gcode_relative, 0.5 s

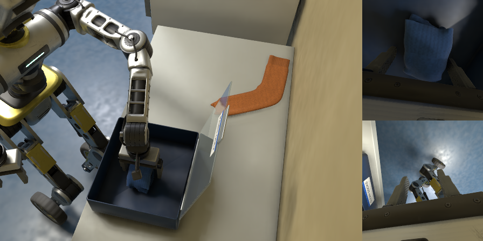R 290 -300 994, 0 0 -100, -71 -71 0, 58. L 518 -27 872, 0 0 -100, -93 -37 0, 102. Base. Camera 942 -427 1953, -33 47 -82, 82 57 0

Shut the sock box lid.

T2 G91 G1 X5.9 Y3.2 Z108.2 A-0.3 B-2.1 C-0.5 S96.3
